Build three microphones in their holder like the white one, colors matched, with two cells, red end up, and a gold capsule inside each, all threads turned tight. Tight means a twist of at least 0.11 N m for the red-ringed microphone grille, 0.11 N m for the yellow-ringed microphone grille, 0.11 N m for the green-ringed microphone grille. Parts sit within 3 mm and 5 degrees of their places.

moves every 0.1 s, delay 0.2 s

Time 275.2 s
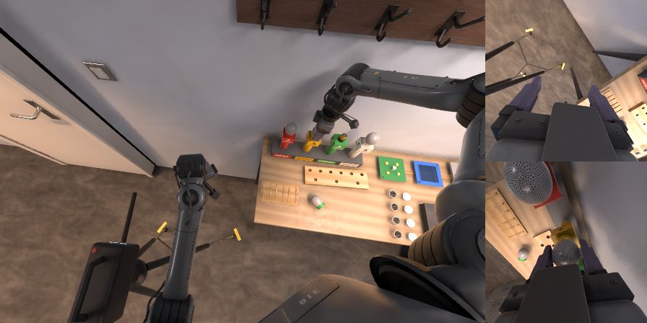C569 R578688352500600500511500599054e619577307 L463683297494599510584500554094e459645203

R500499501500470500500
R500500501500492500500
R500500500500502500500
R500500499500507500500
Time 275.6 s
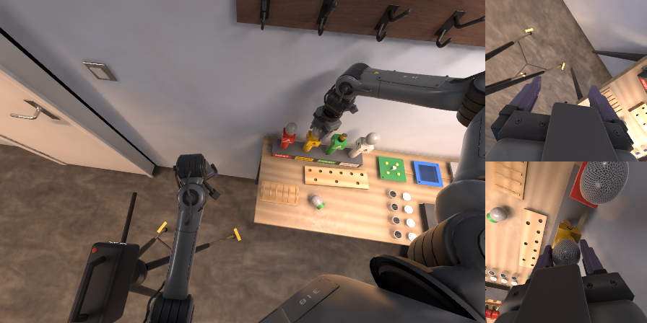C569 R578688352500600500456500590048e619577307 L462683297494599510584500554094e459645203

R500500500500525500497
R500500500500545500500
R500500500500553500500
R500500500500554500500
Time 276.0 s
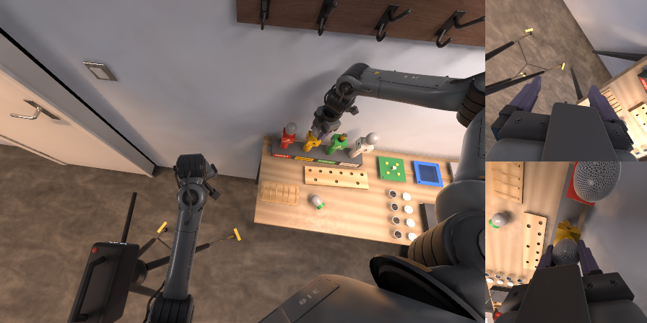C569 R578688352500600500482500598045e619578307 L463683297494599510584500554094e459645203

R500500500500554500500e499499501
R500500500500554500500
R500500500500554500500
R500500500500554500500
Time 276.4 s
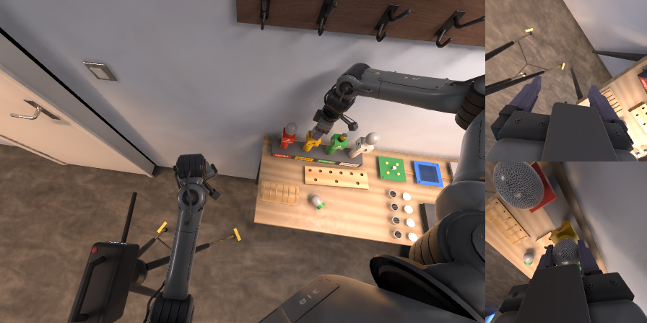C569 R578688352500600500561500579045e620578307 L463683297494599510584500554094e459645203

R500500500500554500500
R500500501500554500500
R500500501500555500500
R500500500500551500500
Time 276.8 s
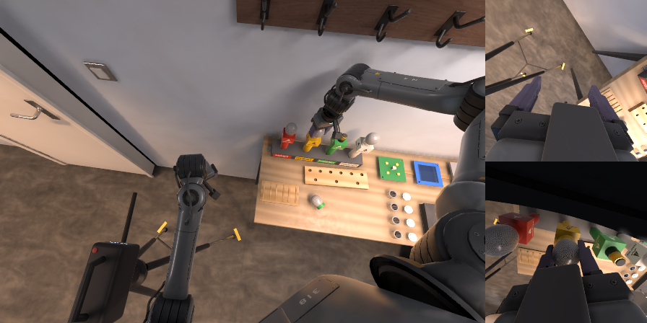C569 R578689352500600500600500508045e620580306 L463683297494599510584500554094e459645203

R500500500500531500500
R500500500500510500500
hold
hold
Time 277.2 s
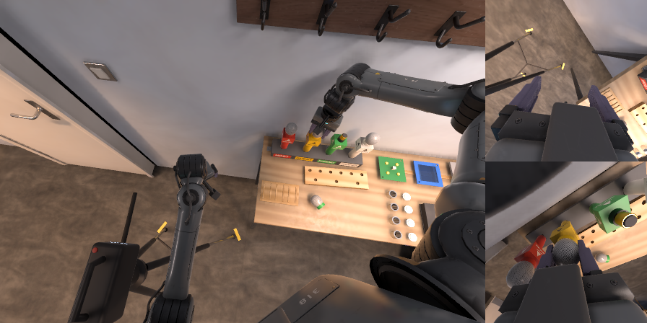C569 R578689352500600500587500451045e620581306 L463683297494599510584500554094e459645203

R500500500500498500509
R500500500500497500500
R500500500500497500500
R500500500500493500500
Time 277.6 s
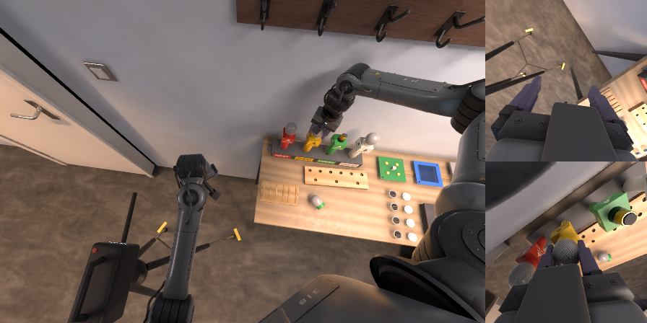C569 R578689352500600500588500452045e620581306 L463683297494599510584500554094e459645203

R500500500500475500500e500494501
R501500500500456500500
R500500501500447500500
R500500500500446500500
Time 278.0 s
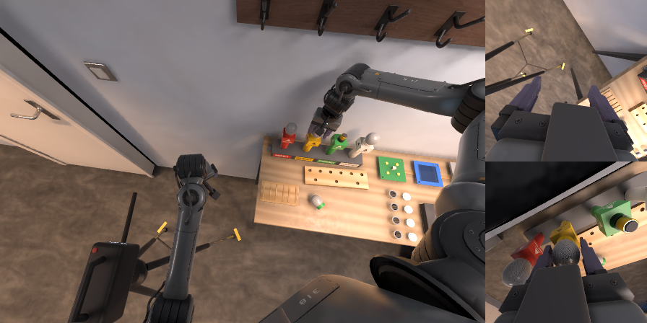C569 R578689352500600500598500479054e620580306 L463683297494599510584500554094e459645203

R500499500500446500500
R500500500500446500500
R500501500500446500500
R500500500500446500500e498496502
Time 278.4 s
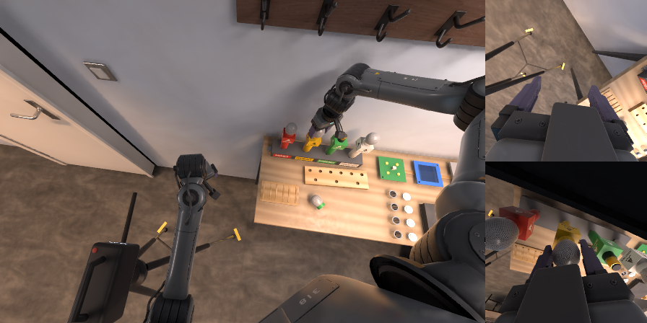C569 R578688352500600500582500558054e620579306 L463683297494599510584500554094e459645203

R500499500500445500500
R500500500500446500500
R500501499500446500500
R499500500500450500490
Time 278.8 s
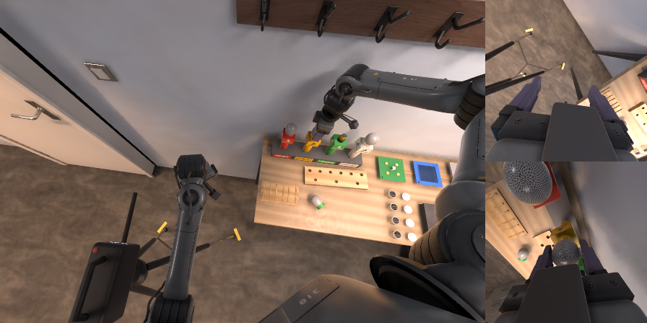C569 R578689352500600500511500599054e619579307 L462684297494599510584500554094e459645203

R500500501500470500500
R500500500500492500500
R500500500500502500500
R500500500500507500500
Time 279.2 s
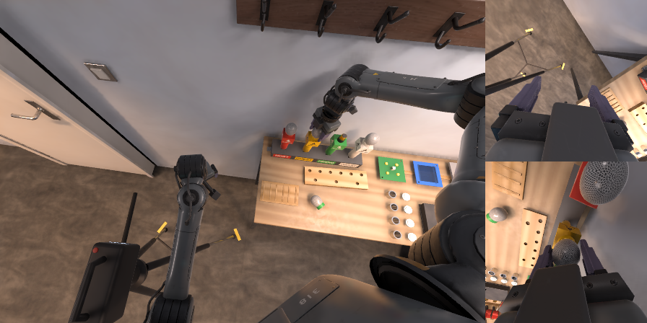C569 R578689352500600500456500590054e619578307 L463684297494599510584500554094e459645203

R500500500500525500496e499498502
R500500500500545500500
R500500500500553500500
R501500500500554500500
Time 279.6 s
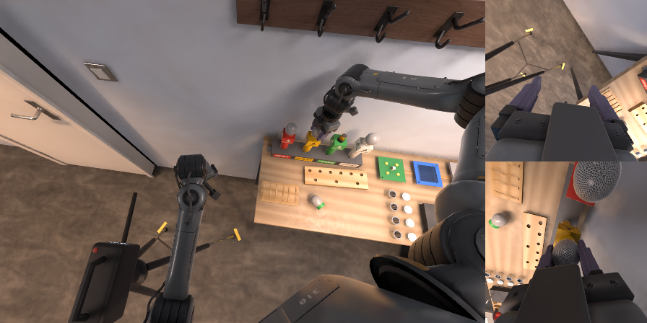C569 R577689352500600500482500598046e619578307 L463684297494599510584500554094e459646203

R501500500500554500500
R500500500500554500500
R500500500500554500500
R500500500500555500500
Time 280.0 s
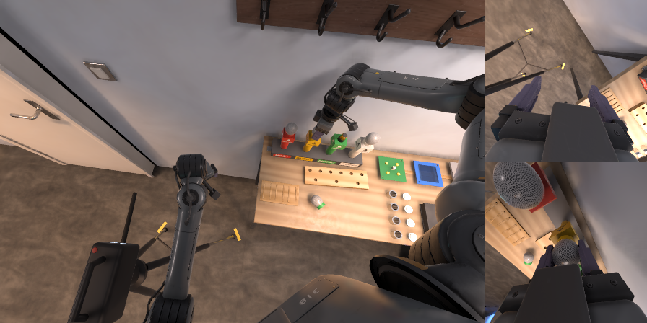C569 R578689352500600500561500579046e620579306 L463683297494599510584500554094e459645203

R500500500500555500500e499499501
R500500501500554500500
R500500501500554500500
R500500500500550500510
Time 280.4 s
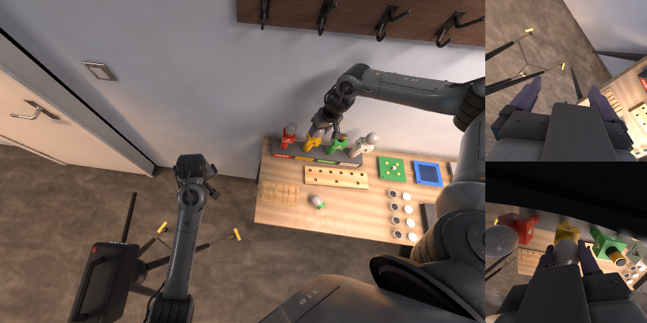C569 R578689352500600500600500508046e620580306 L462683297494599510584500554094e459645203

R500500500500530500508
R500500500500508500500
R500500500500498500500
R500500500500493500500
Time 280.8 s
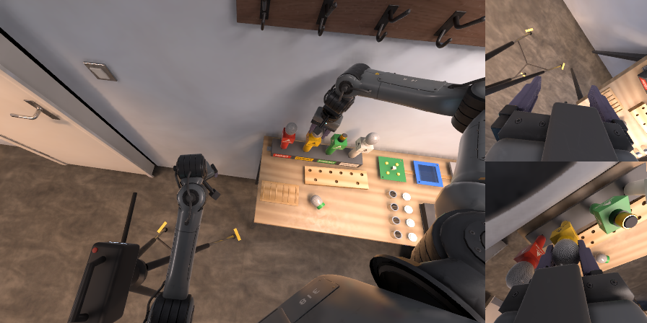C569 R578689352500600500588500452055e620581306 L463683297494599510584500554094e459645203

R500500500500474500500
R500500500500455500500
R500500500500448500500
R500500500500446500500
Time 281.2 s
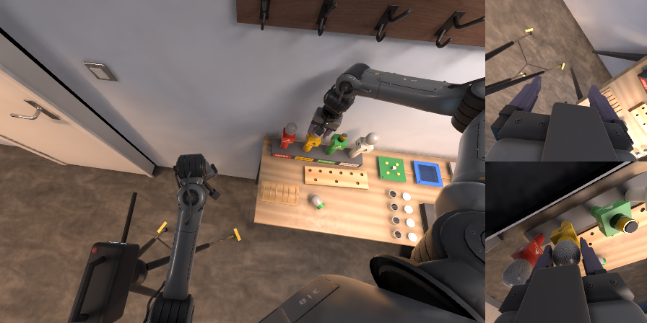C569 R578689352500600500598500479054e620581306 L463683297494599510584500554094e459645203

R500500500500445500500e499495502
R500500500500446500500
R500499500500446500500
R500500499500446500500
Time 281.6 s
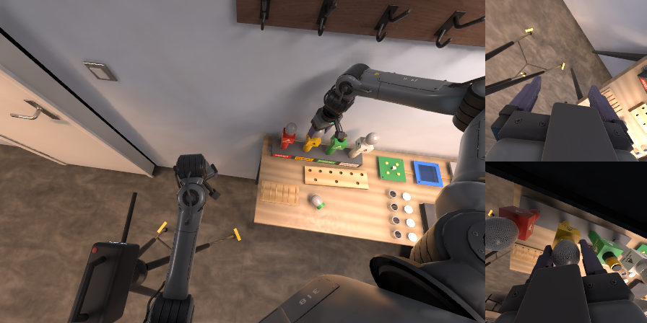C569 R578689352500600500581500558054e620579307 L463683297494599510584500554094e459645203

R500500500500446500500
R500500500500446500500
R500500500500446500500e497496503
R500500500500450500490
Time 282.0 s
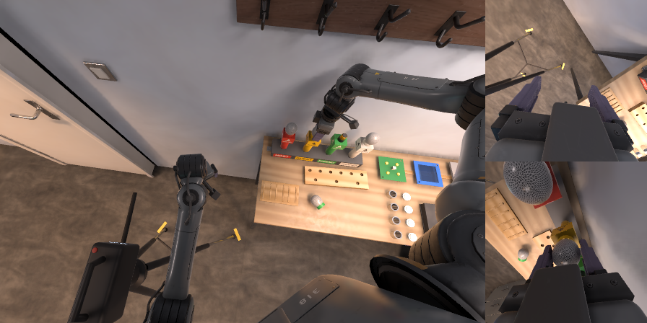C569 R578689352500600500512500599054e620578307 L463683297494599510584500554094e459645203

R500500501500470500500
R500500500500492500500
R500500500500502500500
R500500500500507500500
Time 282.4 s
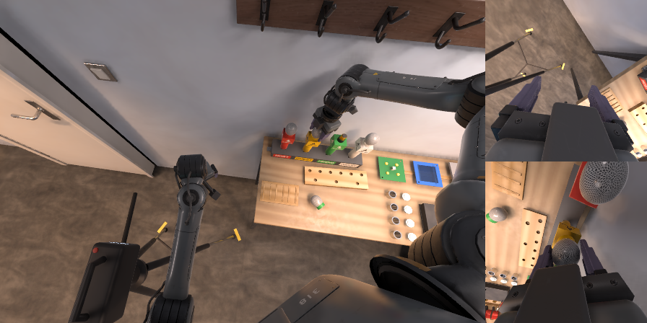C569 R578689352500600500456500590047e619578307 L463684297494599510584500554094e459645203

R500500500500525500500
R500500500500545500496
R500500500500553500500
R500500500500554500500e500502500
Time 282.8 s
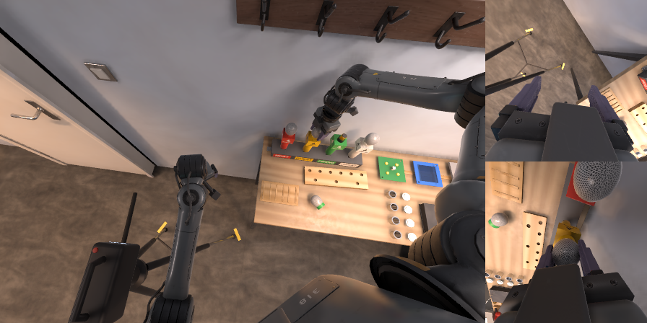C569 R578689352500600500482500598046e619579307 L463684297494599510584500554094e459645203

R500500500500554500500
R500500500500554500500
R500500500500554500500
R500500500500554500500
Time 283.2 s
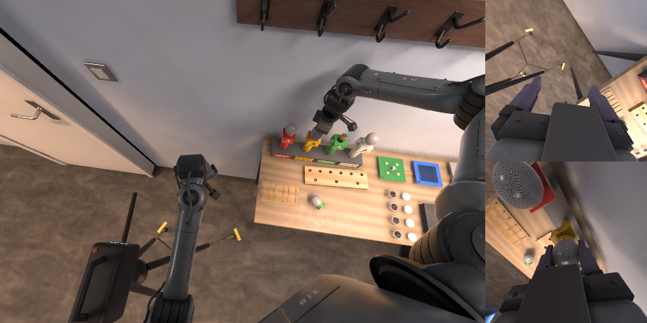C569 R578689352500600500561500579046e620580306 L463684297494599510584500554094e459645203

R500500501500554500500e500500500
R500500501500554500500
R500500500500554500500
R500500499500551500500
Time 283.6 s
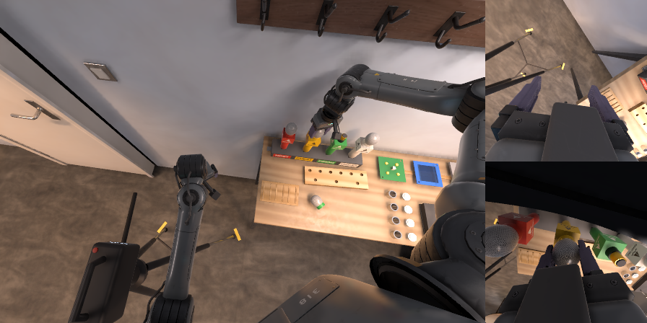C569 R578689352500600500600500508046e620581306 L463684297494599510584500554094e459645203

R500500500500532500500
hold
hold
hold
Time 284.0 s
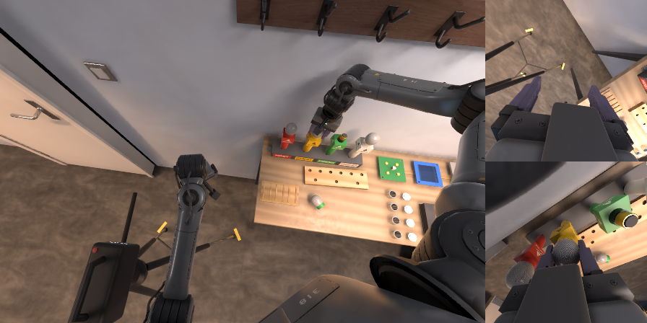C569 R578689352500600500587500451046e620582306 L463683297494599510584500554094e459645203

R500500500500499500510
R500500500500497500508
R500500500500496500500
R500500500500493500500
R500500500500475500500
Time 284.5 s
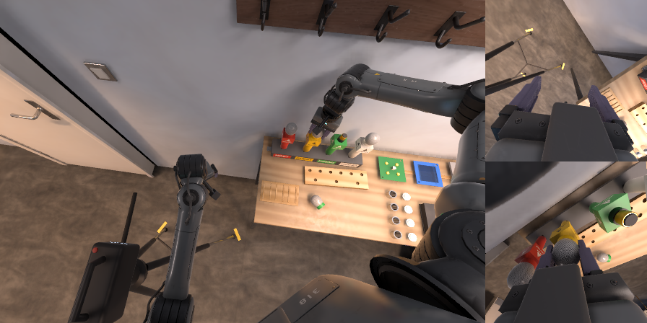C569 R578689352500600500589500453046e620581306 L463683297494599510584500554094e459645203

R500500500500456500500
R500500500500448500500e499495502
R500500500500446500500
R500500500500446500500
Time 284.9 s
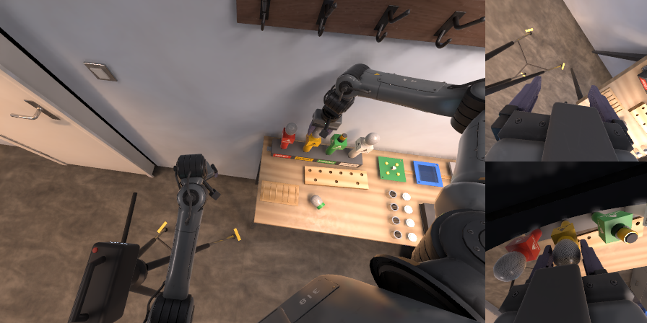C569 R578689352500600500600500499054e620580306 L463683297494599510584500554094e459645203

R500500500500446500500
R500500500500446500500
R500500500500446500500
R500500500500446500500e498494503
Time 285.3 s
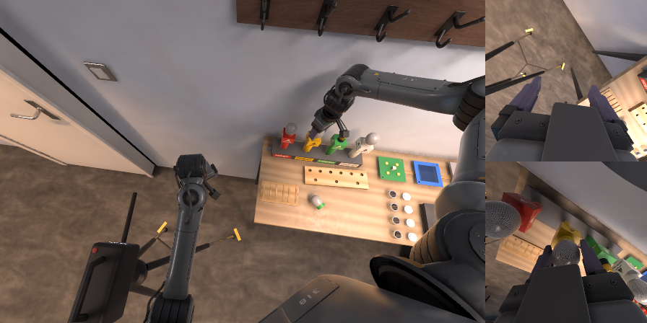C569 R578689352500600500568500574054e620579306 L463683297494599510584500554094e459645203

R500500500500446500500
R500499501500446500500
R500500499500450500489
R500500500500470500500
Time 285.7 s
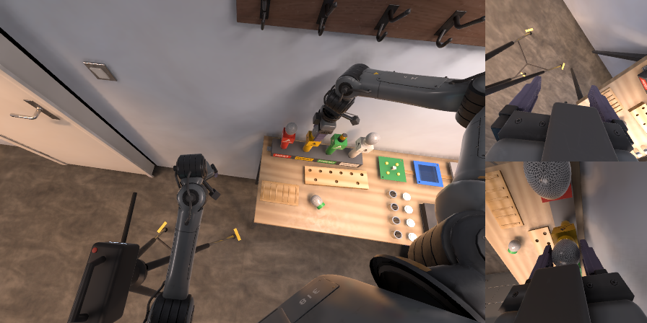C569 R578689352500600500491500600054e619577307 L463683297494599510584500554094e459645203

R501500500500492500500
R500500500500502500500
R500500500500507500500
R500500500500525500500
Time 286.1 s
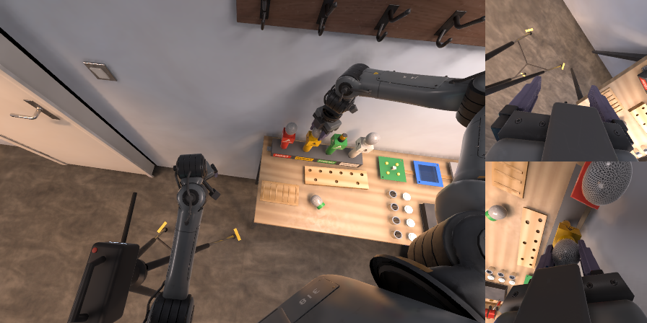C569 R578689352500600500456500590046e619577307 L463683297494599510584500554094e459645203

R500500500500545500496
R500500500500553500500
R500500500500554500500
R500500500500554500500e499499501
